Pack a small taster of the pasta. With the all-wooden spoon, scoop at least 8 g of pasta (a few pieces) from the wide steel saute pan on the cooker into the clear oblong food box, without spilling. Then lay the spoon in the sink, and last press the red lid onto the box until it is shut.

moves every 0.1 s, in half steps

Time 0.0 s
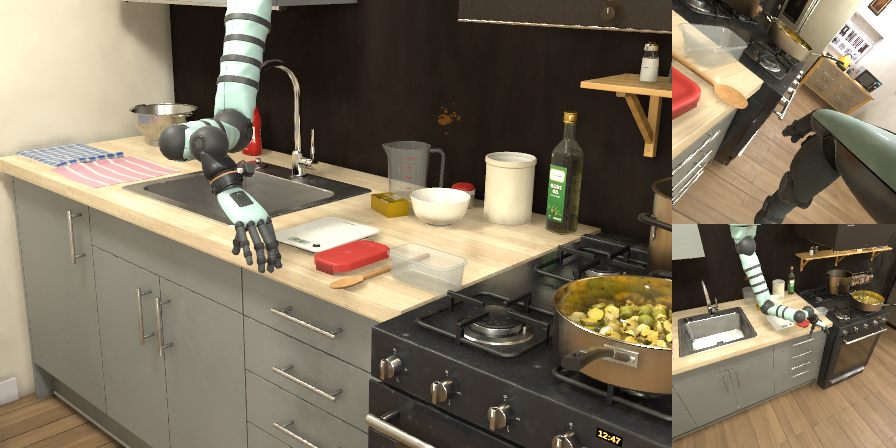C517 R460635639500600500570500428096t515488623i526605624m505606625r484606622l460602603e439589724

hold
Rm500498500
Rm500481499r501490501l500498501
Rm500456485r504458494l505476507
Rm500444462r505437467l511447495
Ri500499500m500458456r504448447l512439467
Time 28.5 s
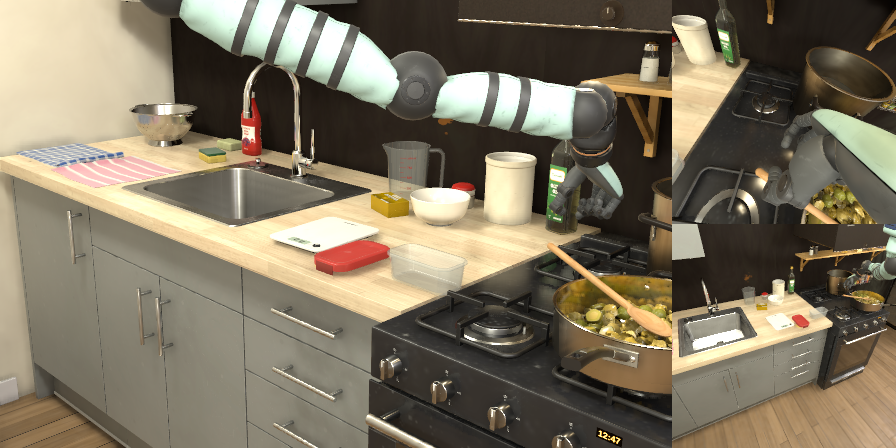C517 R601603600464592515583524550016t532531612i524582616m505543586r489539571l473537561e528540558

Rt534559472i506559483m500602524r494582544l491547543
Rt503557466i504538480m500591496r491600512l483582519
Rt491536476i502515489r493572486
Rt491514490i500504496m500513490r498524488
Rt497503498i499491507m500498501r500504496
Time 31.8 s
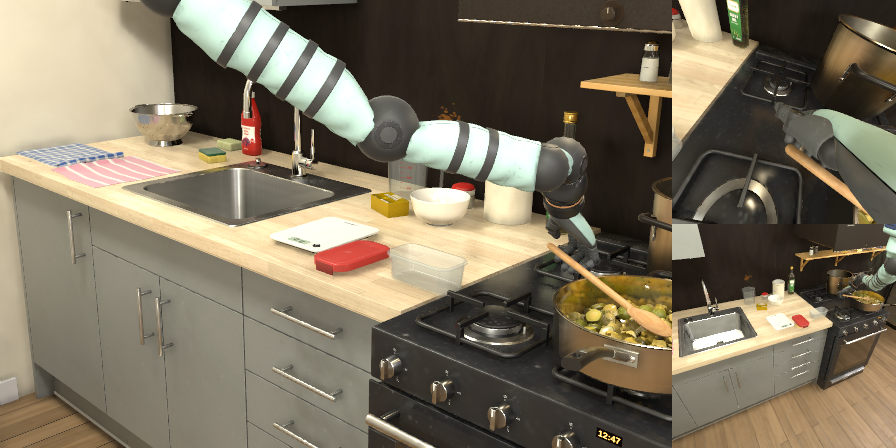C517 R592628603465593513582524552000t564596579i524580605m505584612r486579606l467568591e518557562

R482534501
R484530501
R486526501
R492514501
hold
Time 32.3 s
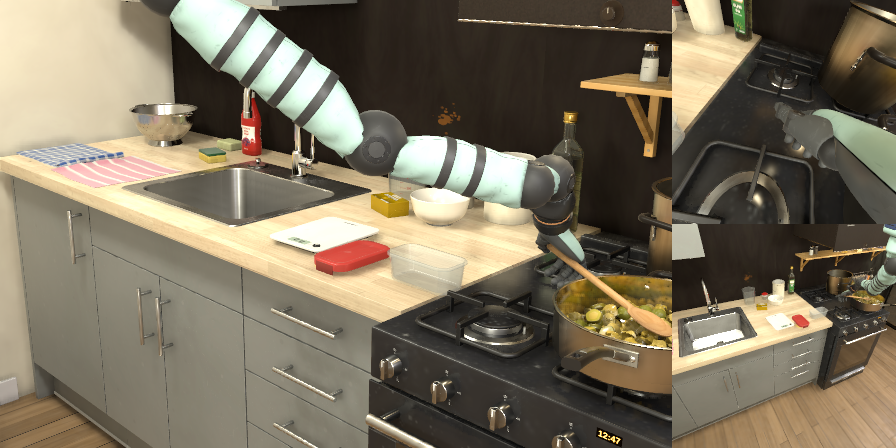C517 R589634603465593513582524552000t564596579i524580605m505584612r486579606l467568591e514563562

hold
hold
hold
Ri500495498m500494497r500494498l501496498
Ri499487493m500486492r501486492l502490493
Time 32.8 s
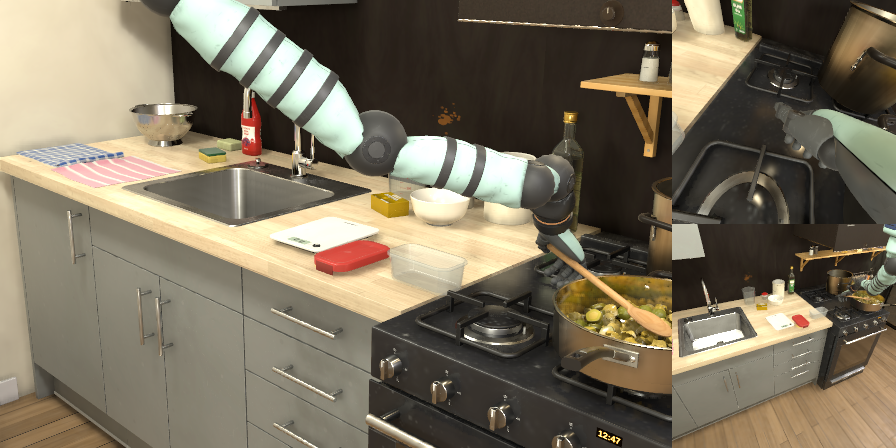C517 R589634603465593513582524552000t564596579i524577603m505581610r486575605l468566590e514563562

Ri499487493m500486492r501487492l502490493
Ri499489492m500487491r501488491l502491492
Ri499490491m500489490r501490490l501492492
Ri499492490m500490489r501491490l501493491
Ri500493490m500492489r500492489l501495491
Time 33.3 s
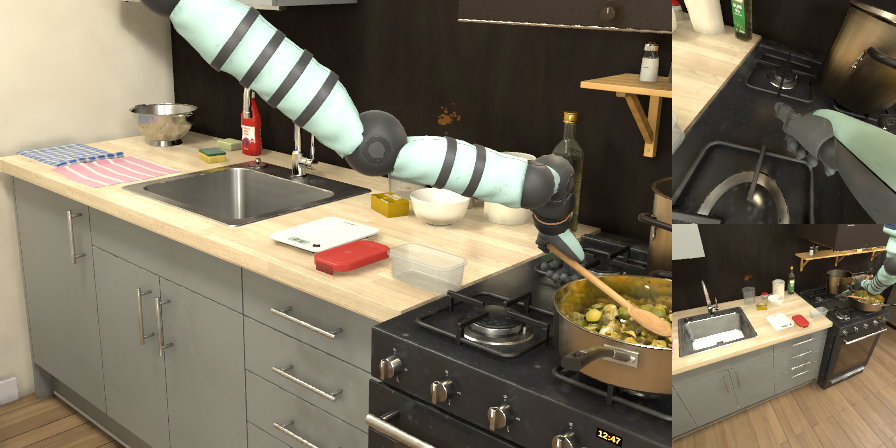C517 R589634603465593513582524552000t564596579i523559589m505560593r488556589l470551576e514563562

Ri500494490m500493489r500494489l501496491
Ri500494490m500493488r500494489l501496491
Ri500494489m500493488r500494488l501496491
Ri500494489m500494488r500494488l501496491
Ri500497495m500497495r500497495l500498496
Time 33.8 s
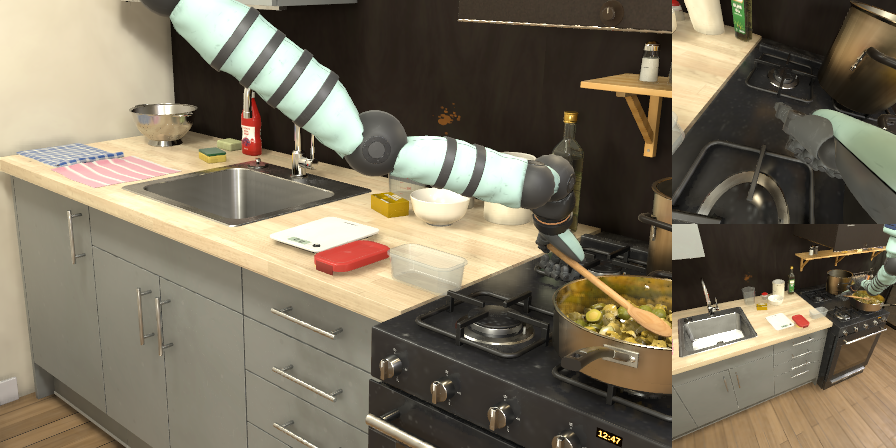C517 R589634603465593513582524552000t564596579i522550572m505550575r488547570l471545562e514563562

Rt499500500i500501500m500501500r500500501l500500501
Rt498501500i500500499m500500499r500501500l500500501
Rt496502500i500500499m500500499r500500499
Rt495502500i500500498m500500498r500500498l500500499
Rt495503499i500500497m500500497r500500498l500500499
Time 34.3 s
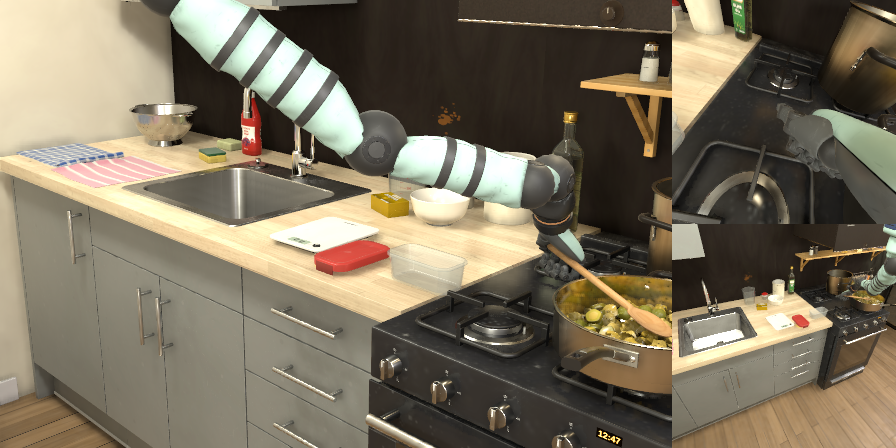C517 R589634603465593513582524552000t560597579i522550571m505550573r488547570l471545562e514563562

Rt495502499r500500498
Rt496502499i500500497m500500496r500500497l500500499
Ri500500497m500500496r500500497l500500499
Rt498501499i500500497r500500497l500500499
Ri500500497m500500497r500500497l500500499
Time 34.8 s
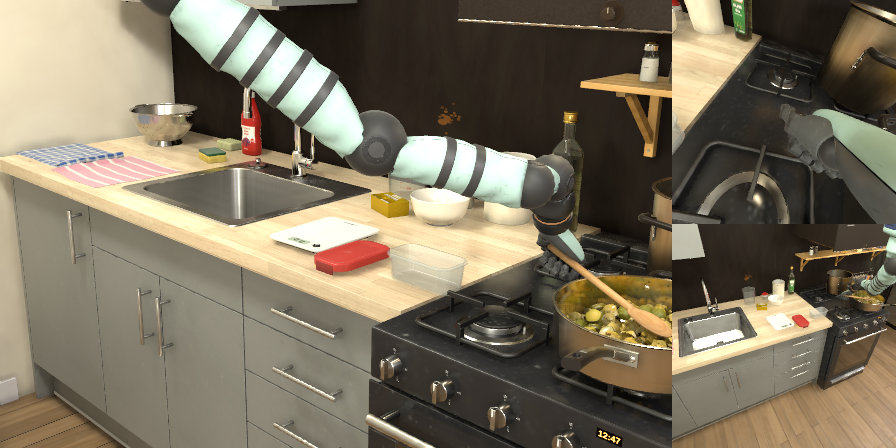C517 R589634603465593512582524552000t555600578i522550566m505550568r488547565l471545561e514563562

Ri500500497m500500497r500500497l500500499
Rt499500500i500500497m500500497r500500497l500500499
Ri500500497m500500497r500500497l500500499
Ri500501497m500501497l500500499
Rt499500500i500500498m500500497r500500498l500500499
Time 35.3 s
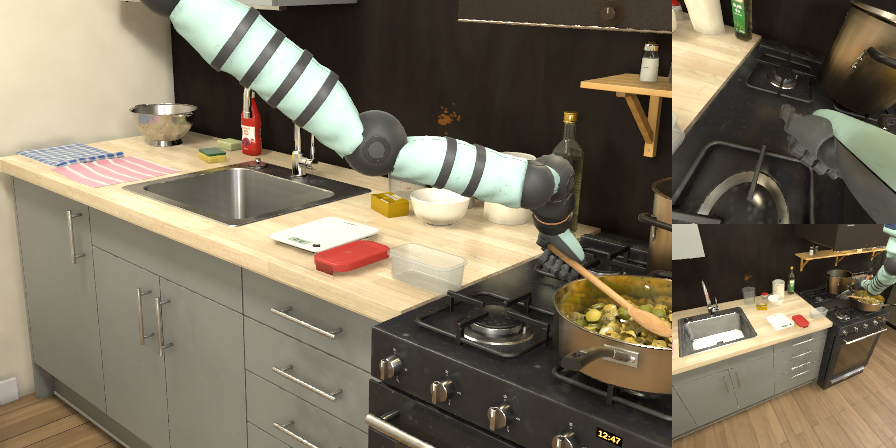C517 R589634603465593512582524552000t554600578i522550562m505550564r488547561l471545559e514563562

Rt498501500i500500498
hold
Rt499500500m500500498r500500499
hold
Rt501500500i500500498r500500499
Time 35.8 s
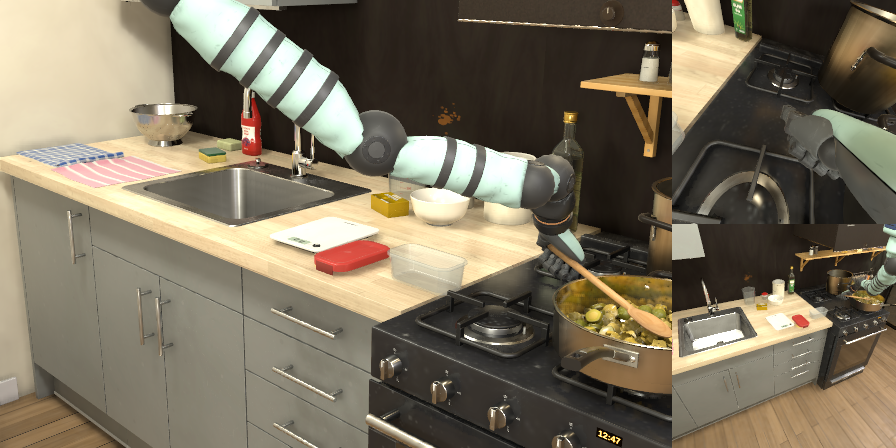C517 R589634603465593512582524552000t552600578i522549561m505549562r488547560l471545559e514563562

Rt501500500m500500498r500500499l500500499
hold
Rr500500499
Rm500500498
Rr500500499
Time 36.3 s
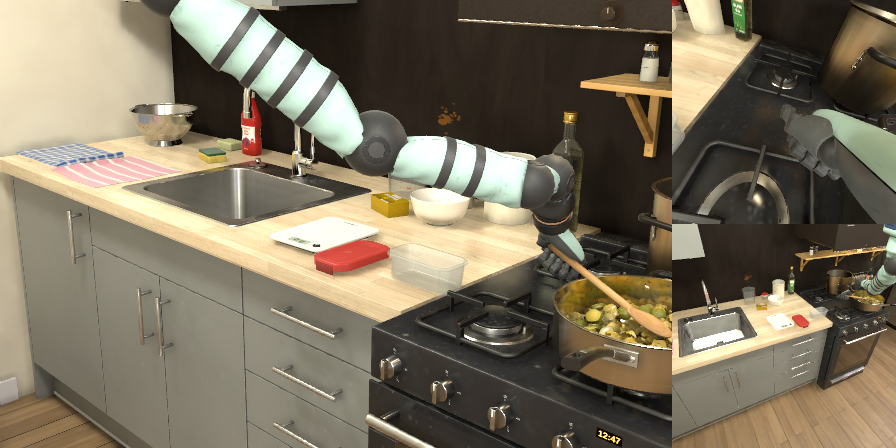C517 R589634603465593512582524552000t554600578i522548560m505548561r488546559l471545558e514563562

hold
Rm500501498r500500499
hold
Rr500500499
Ri500501500m500501500r500500501
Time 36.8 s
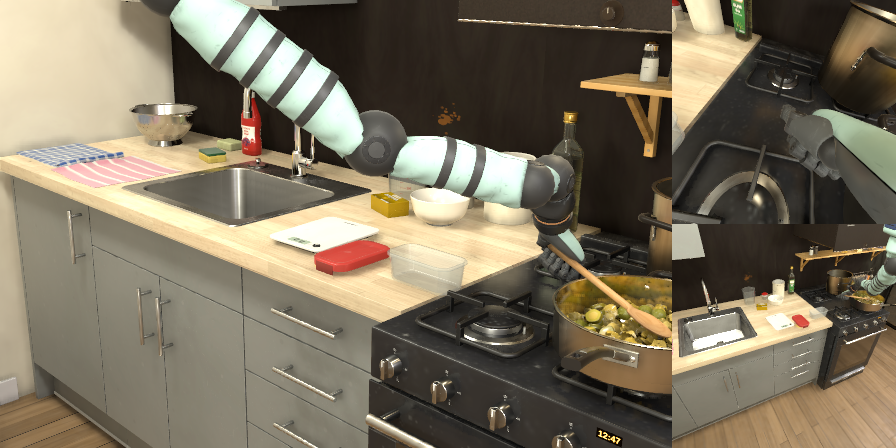C517 R589634603465593512582524552000t554600578i522548560m505547560r488546558l471545558e514563562

Rr500501500
Rt501500500
Ri500500498m500501498r500500498l500500499
hold
R500488500i500501500m500500501r500500501l500500501
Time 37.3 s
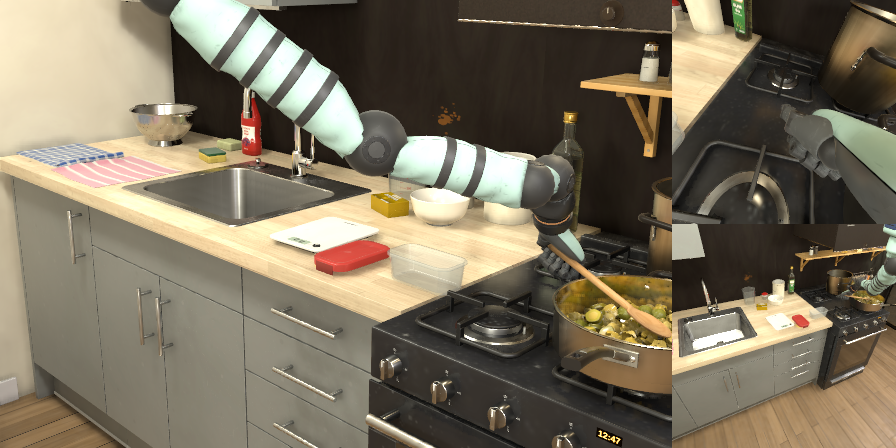C517 R589634603465593513582524552000t555600578i522548560m505547560r488546558l471545557e514563562

R500476500i500501500m500501500r500501500l500500501
R502468500502502496500
R502466504505502492500
R503470508511504485500i500500497m500501497r500500498l500500499
R507472513518508477500
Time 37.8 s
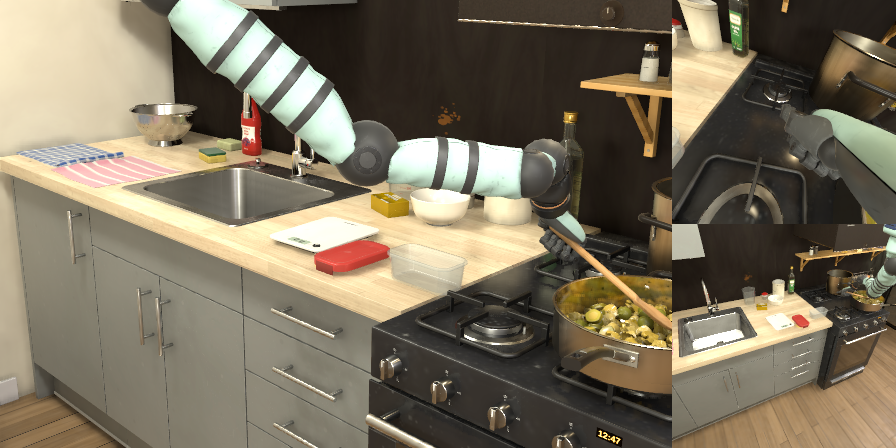C517 R590626605472594517584516551000t555600578i522548560m505547560r488546558l471545558e511566561

R505476514520508473500i500500499m500501499r500500499
R507476517520508471500i500501499m500501499
R509476517520510471500t502499501
R509474517522510472500t505498501i500501497m500501497r500501498l500500499
R507474517520508471500t507497502r500501497
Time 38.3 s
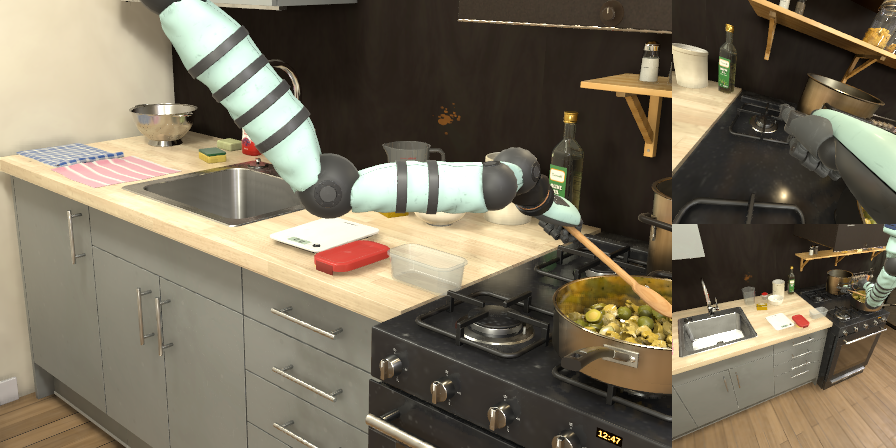C517 R593618610502592539588480543000t558599579i522547558m505547559r488546558l471545557e497579560

R507476515520508471500t508496501i500501497m500501497
R507478517520508471500i500501497m500501497l500500499
R509478515520510473500m500501497r500501497
R507482513518508477500m500501497l500500499
R505488508511506483500m500501497l500500499
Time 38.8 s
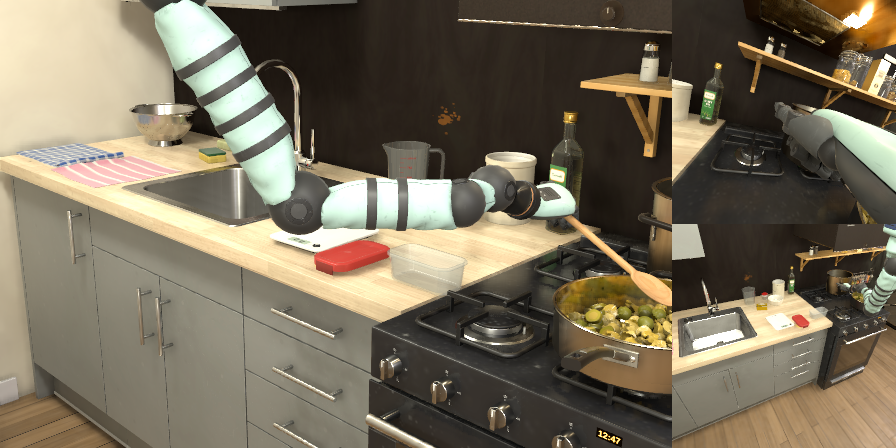C517 R596612614526581553583454531000t565595579i522547556m505546556r488545555l471545556e486586561

R502494506507504490500m500501497r500501497
R500498504r500501498l500500499
Ri500501499
Rr500501498
Rm500501498l500500499
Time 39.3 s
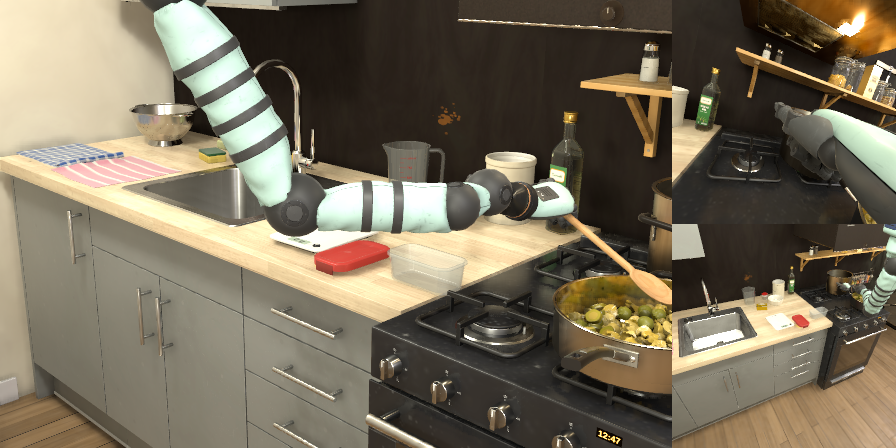C517 R597611615528579554582451529000t565595579i522546556m505545555r488544554l471544555e484587562

hold
hold
Rm500501498r500501498
Rl500500499
hold
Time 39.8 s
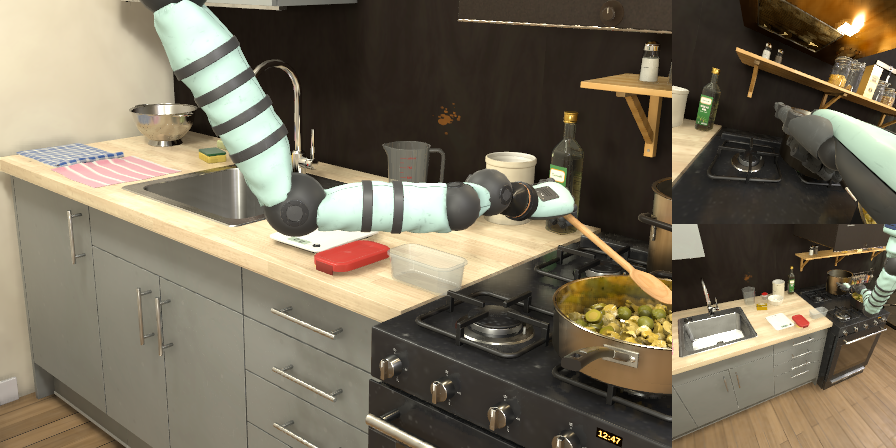C517 R597611615528579554582451529000t565595579i522546556m505545555r488544553l472544554e484587562

Rm500501498r500501498
hold
Rl500500499
Rr500501498
hold
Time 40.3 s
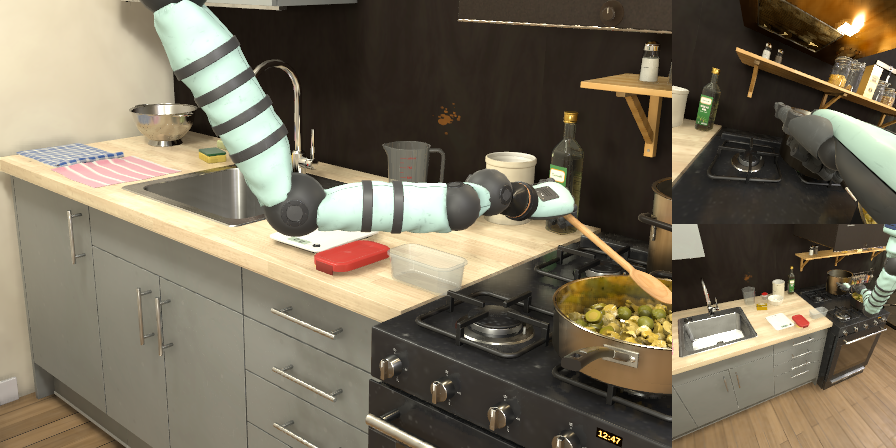C517 R597611615528579554582451529000t565595579i522546556m505545554r488544553l472544553e484587562

hold
hold
Rr500501498l500500499
hold
hold
hold
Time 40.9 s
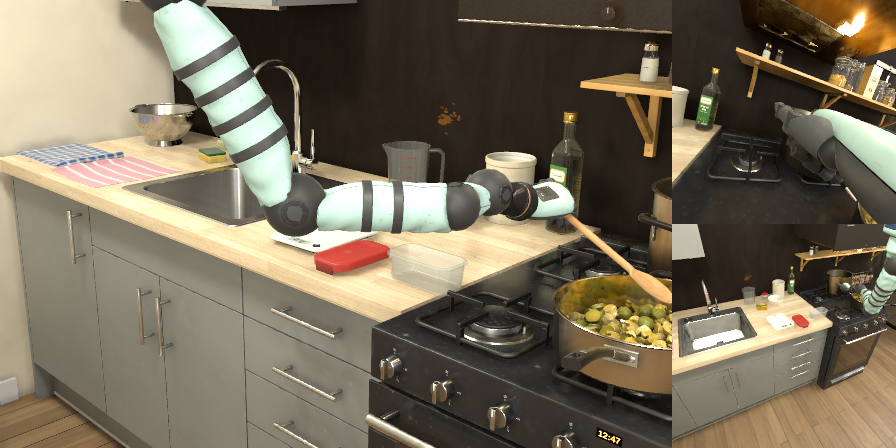C517 R597611615528579554582451529000t565595579i522546556m505545554r488543552l472543553e484587562

hold
R502486504506504500500
R501472510512508501500
R501458518520514503500i500501500m500501500r500501500l500500501
R502448522526518506500
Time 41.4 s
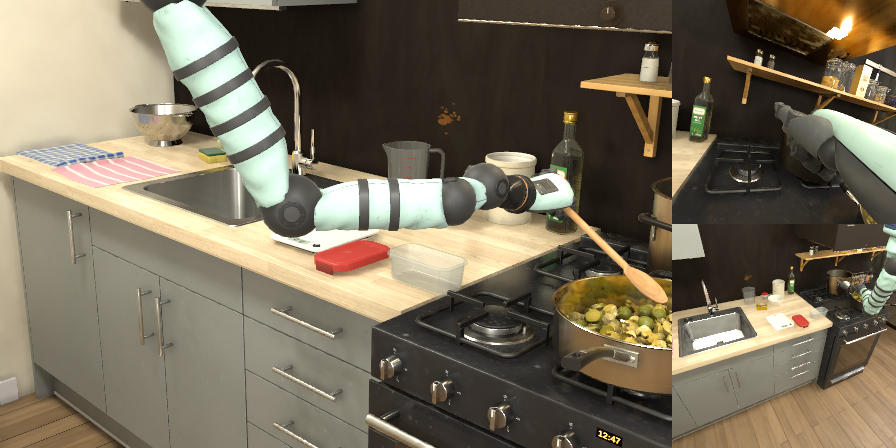C517 R597605617531574559585450519000t565595579i522546556m505545554r488543552l472543553e482587563

R502444524528518506500i500501499
R502444522530518504500i500501499r500501500
R500448522528518504500i500502498m500502497r500501497l500501498
R501456520526518504500
R506480506518514503500i500502499
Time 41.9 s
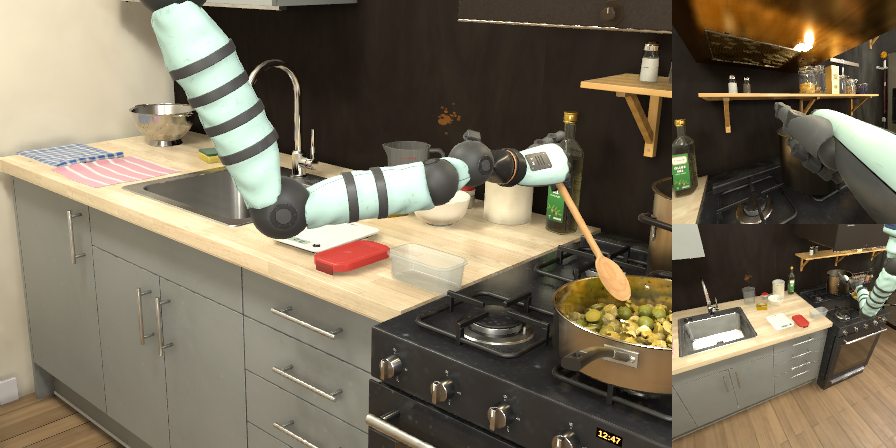C517 R598591624538560571588453494000t565595579i522546556m505545554r488543553l472543553e478589567

R509506493508508501500
R509520487r500502497
R507526484r500501498
R509526483m500501498
R509528483r500501498
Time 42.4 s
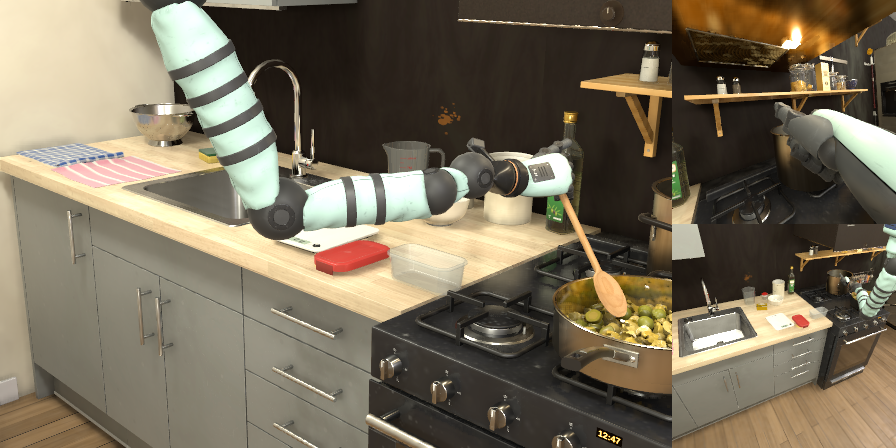C517 R600595621541556572588454486000t565595579i522546556m505545554r488543551l472543552e477589566

R507528482498500500500i500501499
R507528482496500498500
R507528482496500498500
R507530484496500500500i500501500m500501500r500501500l500500501
R507532486494500498500i500501499
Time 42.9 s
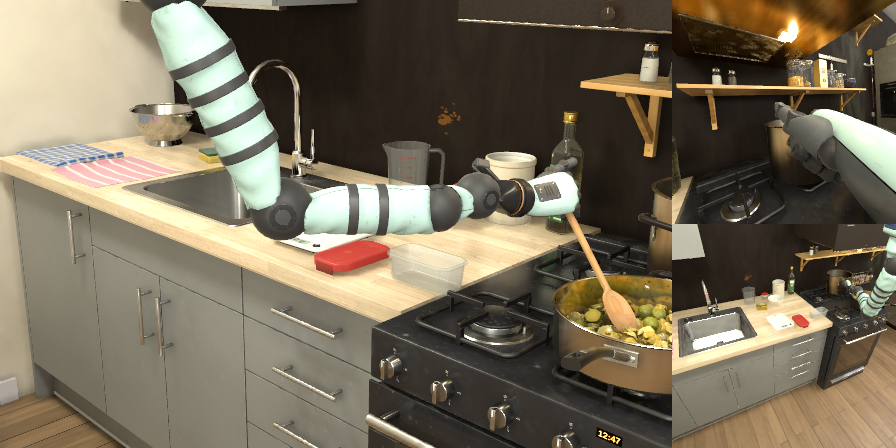C517 R602603616541558570587453488000t565595579i522546556m505545554r488543551l472543552e478589565

R505534486492500495500
R505536486488500495500i500501499r500501500
R505536486488500495500i500502499m500502497r500502496l500501498
R505534486488500495500
R505536488486500493500
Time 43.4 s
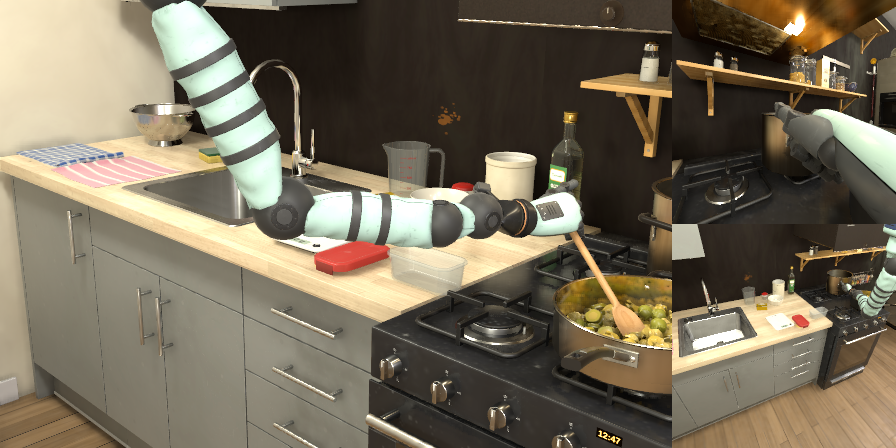C517 R604612613544563564585447493000t565595579i522546556m505545554r488543551l472543552e479589564

R507536488486500493500i500501499m500501499r500501500l500501500
R505534488486500493500r500501500
R505530488488500495500i500502499m500502499r500501497l500500499
R505526492488500495500i500501500m500501500r500501500l500500501
R504514494
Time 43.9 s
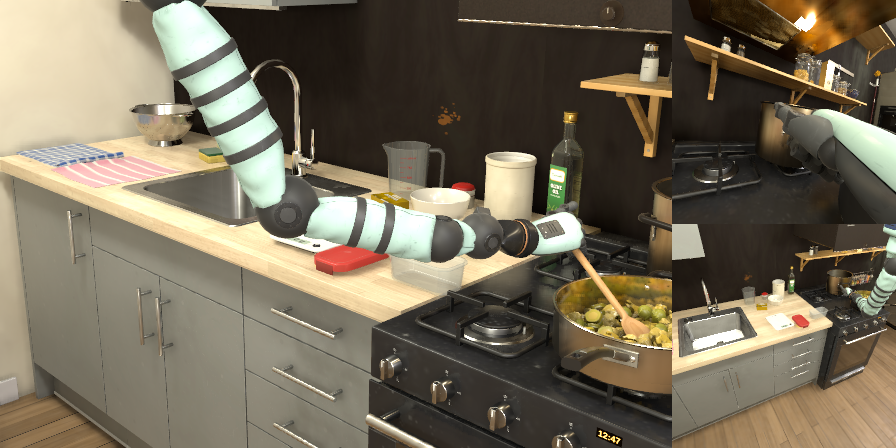C517 R605621609548568556581442500000t565595579i522546556m505545554r488542551l472543552e481588564

Rr500501500l500500501
Rm500501500r500501500
hold
hold
Ri500502498m500502497r500501497l500501497
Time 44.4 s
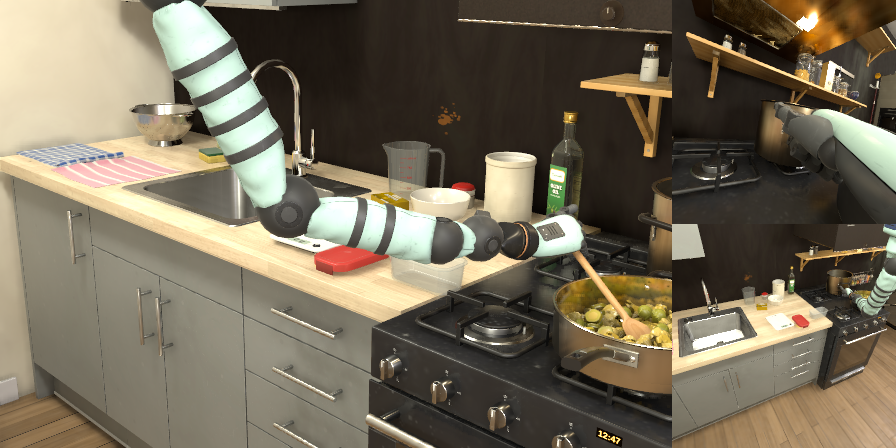C517 R605622609549568555581442500000t565595579i522546557m505545555r488543553l472543553e481588564

R500500498r500502495
R505500486
R512498473502498500500
R517496465
R517496463
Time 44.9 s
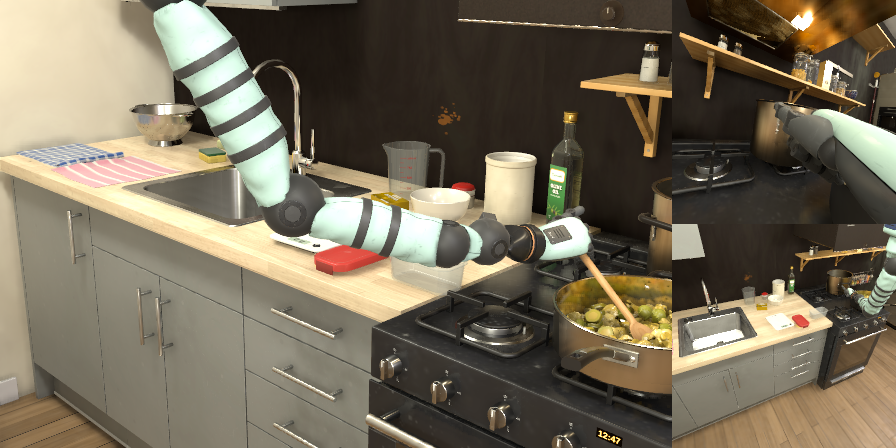C517 R608622604548567556581442500000t565595579i522546556m505545554r488542550l472543551e483587562

R517498463500500502500
R515502465
R512506469498498500500
R512510475496498498500
R512512477494500498500
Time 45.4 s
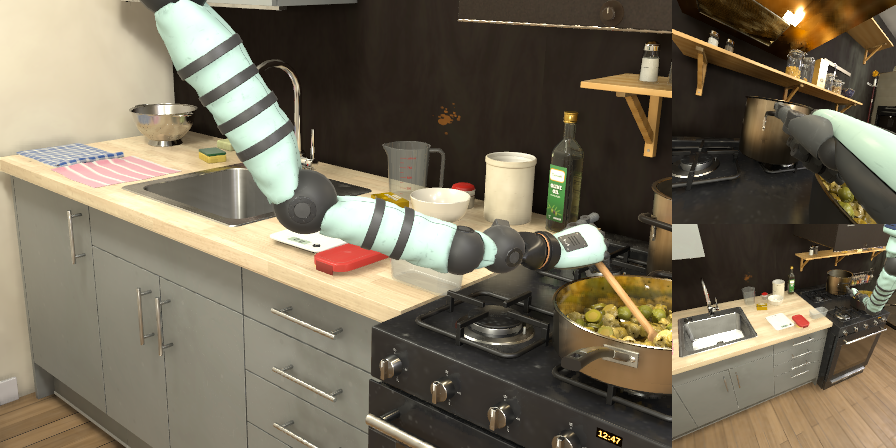C517 R611623596548568555581442501000t565595579i522546556m505545554r488542550l472543551e488584558

R507514480494500498500
R507512482492500495500
R505510486490498495500
R502506494488498495500
R500502500488500495500r500502497l500501499
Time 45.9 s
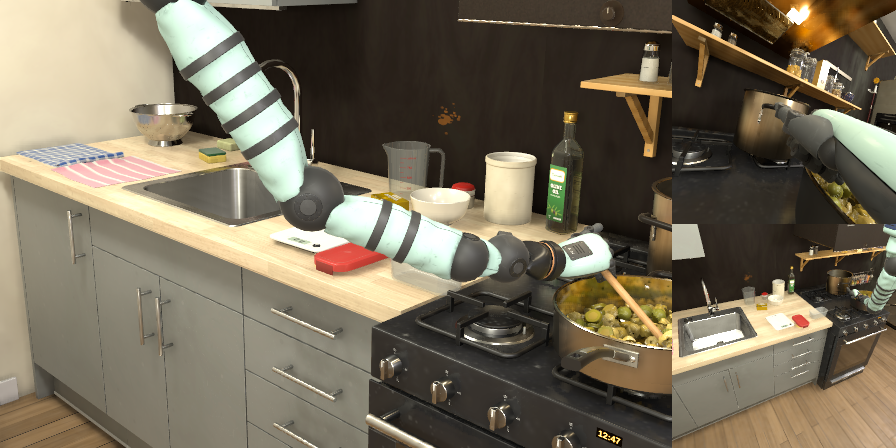C517 R613626592550570550579439505000t565595579i522546556m505545554r488542550l472543551e490583557

R498500506488500495500
R497502508486500495500
R495502510484500493500
R493500514484500493500
R493502516482500493500
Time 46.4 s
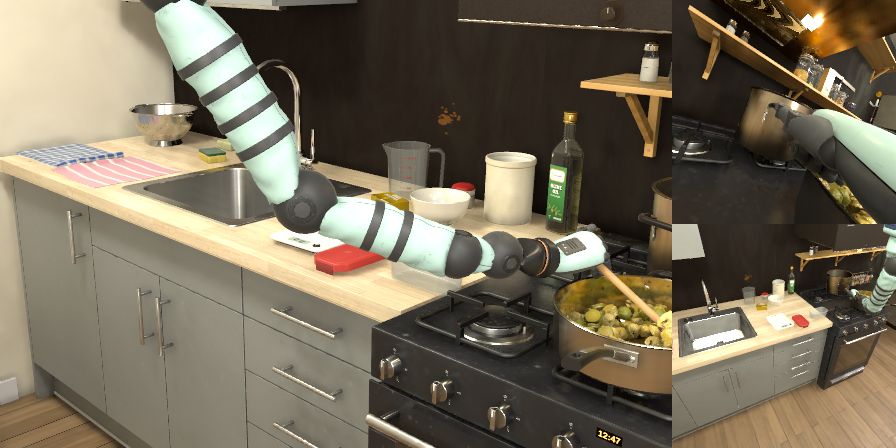C517 R612626594554573542576436512000t565595579i522546556m505545554r488542549l472543551e487585559

R495504516482500493500
R493506516482500493500
R493506516483500491500
R493508518482500493500
R493506516482500493500
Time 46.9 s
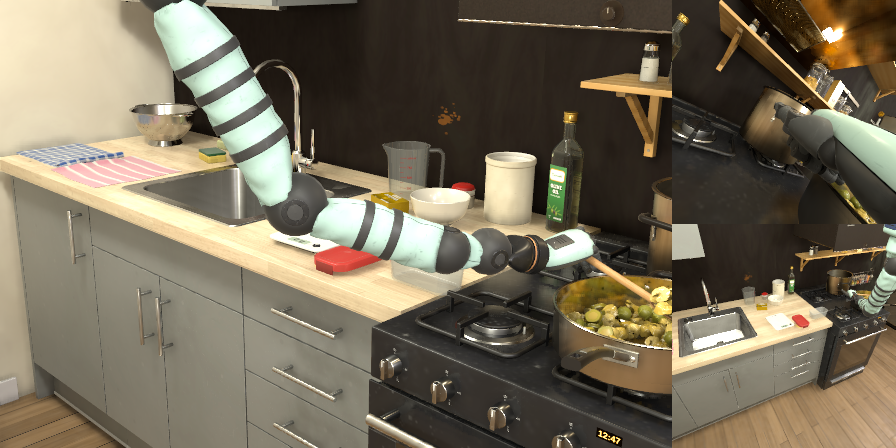C517 R610628598559574531572434522000t565595579i522546556m505545554r488542549l472543551e484587563

R493504514484500493500
R493506512486500493500
R497504508490500495500
hold
hold
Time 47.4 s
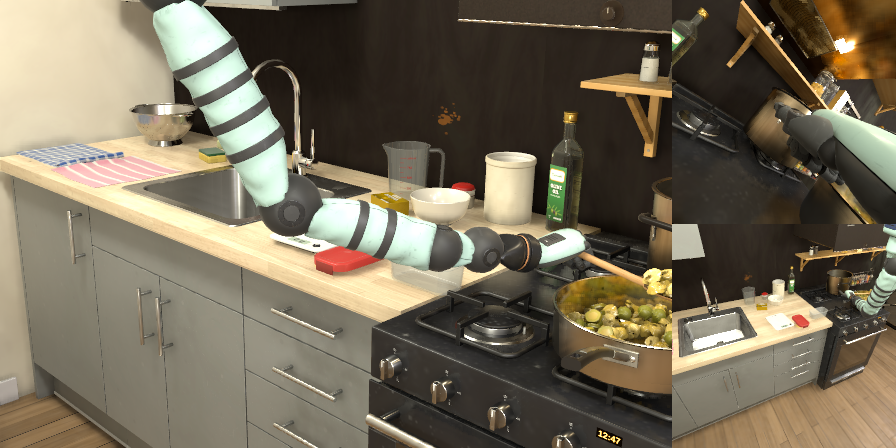C517 R609629601563574523568433529000t565595579i522546556m505545554r488542549l472543551e482587564

hold
hold
hold
R489498511500498500500
R476496524500496498500
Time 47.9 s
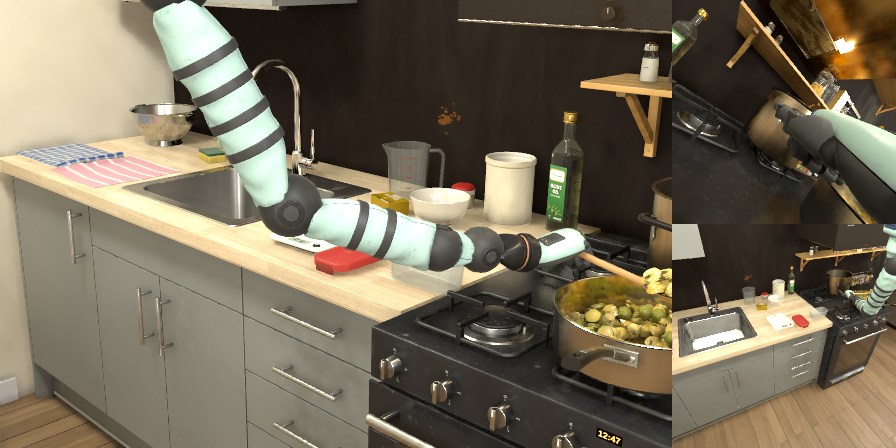C517 R608629601563574524568433529000t565595579i522546556m505545554r488542549l472543551e481588564

R461496539502494496500
R452492549502492494500
R448494552502490494500
R450494550502492494500
R461494541502494496500
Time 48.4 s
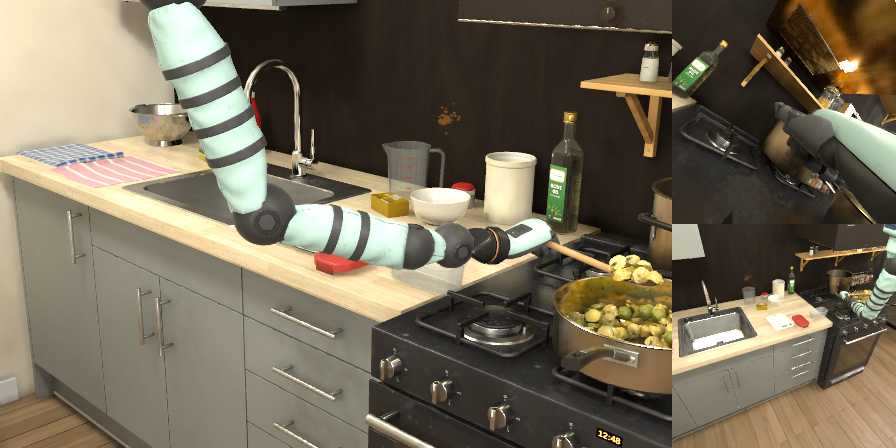C517 R596627614564570530563429532000t565595579i522546556m505545554r488542549l472543551e470592566

R472496528500494498500
R489498513
hold
R500500500
hold
R498500500500500500500
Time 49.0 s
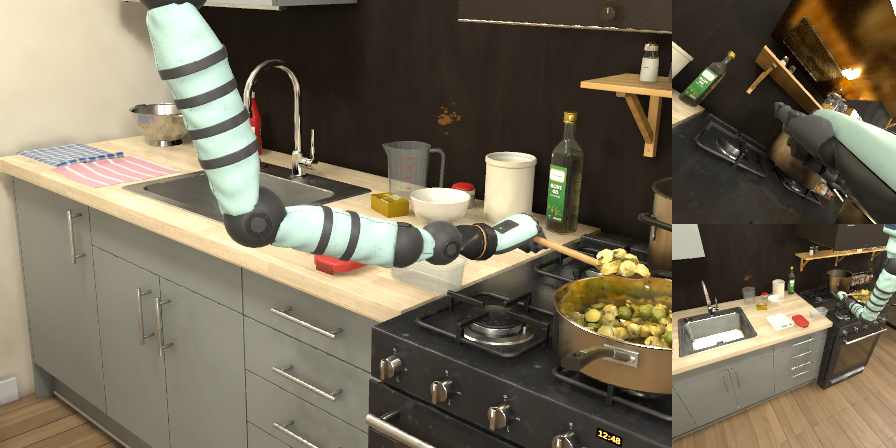C517 R592627618564570532562428533000t565595579i522546556m505545554r488542549l472543551e468593567

R492500505
R483500515500498498500
R474500526500496498500
R465498534498496500500
R455500541498494500500
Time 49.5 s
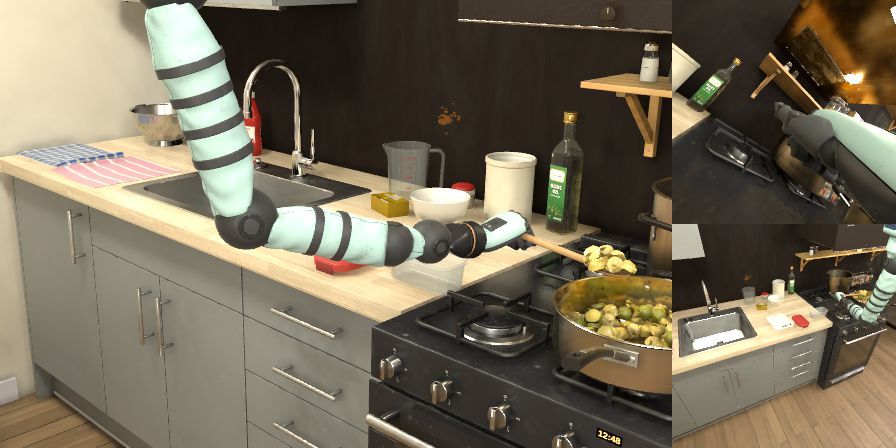C517 R587627623564569534560428534000t565595579i522546556m505545554r488542549l472543551e463594567

R446502548500494500500
R442500554500492500500
R438500558500492498500
R436500557500494498500
R437502560498494500500
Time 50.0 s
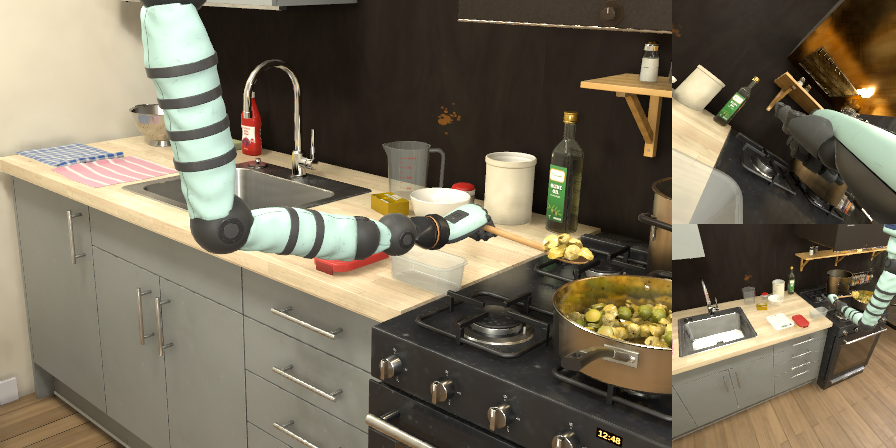C517 R570627638562569538558427538000t565595579i522546556m505545554r488542549l472543551e454596567

R439504562498492500500
R439504562500494500500
R439506562500494500500
R441504564
R443506564500496500500
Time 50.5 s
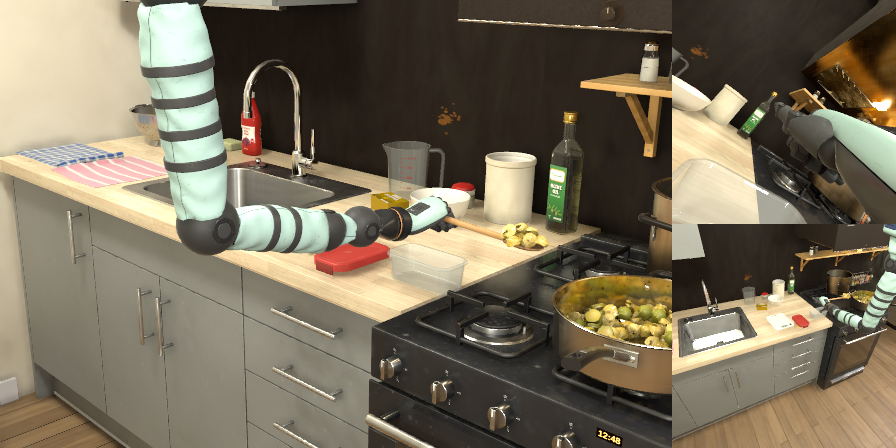C517 R555628654559569541556428541000t565595579i522546556m505545554r488542549l472543551e449596568

R441508564498496500500
R443508562498496500500
R443506564500496500500
R443508564500496500500
R441508566498496500500
